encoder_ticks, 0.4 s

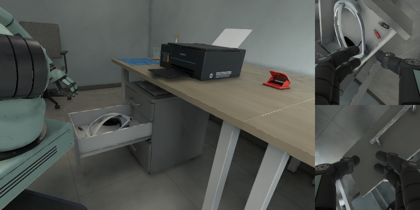R joints -64 92 -14 99 -85 45 121, 464 76 110, 55 -39 -74, 83 12 55, 32, tips 0 -28 176, 15 27 178, -15 26 178. L joints 5 62 -12 73 22 51 -146, 743 186 254, 17 -52 -84, 14 85 -50, 32, tips 0 28 177, 15 -26 178, -15 -27 178. Torso joints 294. Camera -209 -575 673, 91 18 -38, 22 -97 7
1322,3096,1885,3173,1078,2556,3422,32,0,-28,176,15,27,178,-15,26,178,2107,2751,1914,2879,2296,2625,386,32,0,28,177,15,-26,178,-15,-27,178,294

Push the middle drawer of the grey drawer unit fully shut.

1327,3112,1882,3162,1072,2549,3433,31,0,-28,176,15,27,178,-15,26,178,2108,2750,1913,2877,2293,2630,386,33,0,28,177,15,-26,178,-15,-27,178,294
